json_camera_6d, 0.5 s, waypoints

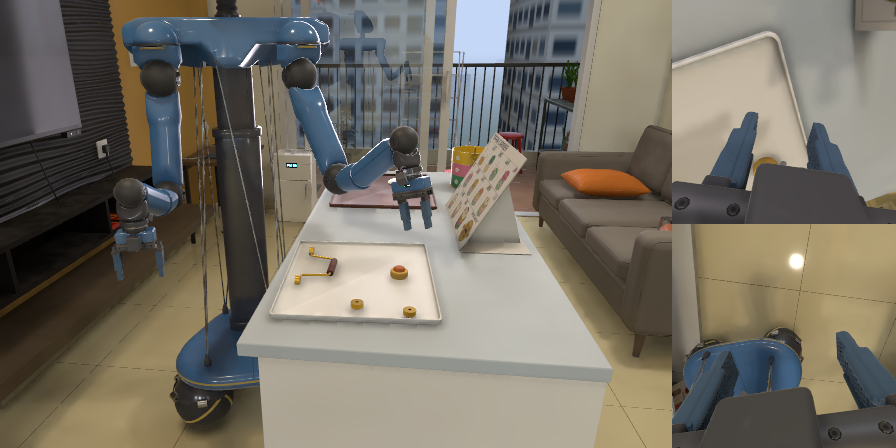R -526 133 1348, 2 96 29, -98 7 -17, 94. L 216 2 1322, 18 98 12, 83 -8 -56, 48. Base. Camera 1361, -1 -94 -34
{"right": {"position": [-0.526, 0.133, 1.348], "rotation": [0.178, 0.282, -0.943, -0.984, 0.066, -0.166], "gripper": 0.094}, "left": {"position": [0.216, 0.002, 1.322], "rotation": [0.533, -0.197, 0.823, 0.827, -0.083, -0.555], "gripper": 0.048}, "base": [0.000, 0.000, 0.000]}

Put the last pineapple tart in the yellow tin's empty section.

{"right": {"position": [-0.526, 0.133, 1.347], "rotation": [0.178, 0.282, -0.943, -0.984, 0.067, -0.166], "gripper": 0.094}, "left": {"position": [0.155, 0.076, 1.210], "rotation": [0.706, -0.241, 0.666, 0.709, 0.235, -0.665], "gripper": 0.048}, "base": [0.000, 0.000, 0.000]}
